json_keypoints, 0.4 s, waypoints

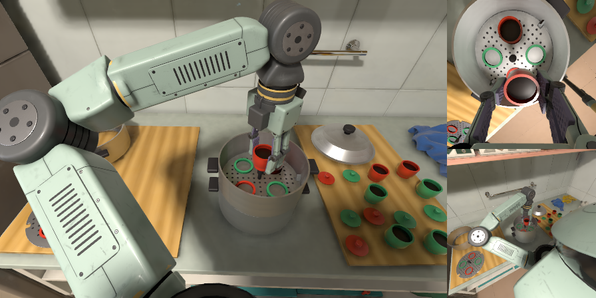R 554 -137 228, 1 0 -100, -84 -54 0, 49. Base. Camera 238 -10 559, 72 -9 -69, -12 -99 0
{"arm": {"points": [552.8, -136.6, 347.9, 582.5, -118.3, 228.0, 524.7, -155.8, 227.8]}, "base": [0.0, 0.0, 0.000]}

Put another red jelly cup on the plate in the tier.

{"arm": {"points": [551.6, -102.2, 291.9, 578.3, -84.8, 171.8, 525.0, -120.3, 171.9]}, "base": [0.0, -0.1, 0.000]}
